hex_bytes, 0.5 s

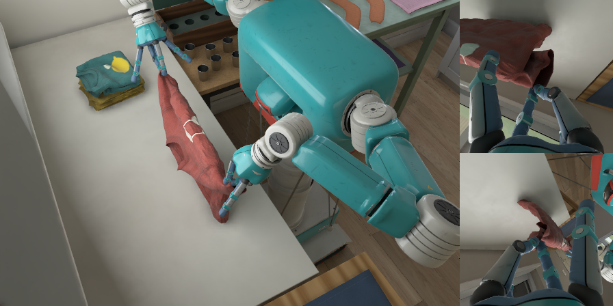R -181 771 889, 32 77 -55, 39 -63 -67, 0, tips 0 -3 124, 83 0 119, 0 8 128, -83 0 119. L 8 767 517, -49 86 11, 84 50 -19, 0, tips 0 2 123, 75 0 122, 0 -5 127, -83 0 119. Base. Camera 1799, 1 79 61, 100 -1 0

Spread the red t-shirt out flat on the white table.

987676A0C8857FE809FFF8008008008008008008008008008008008008EDA409A27377DD7B3FFF800800800800800800800800800800800800800800800
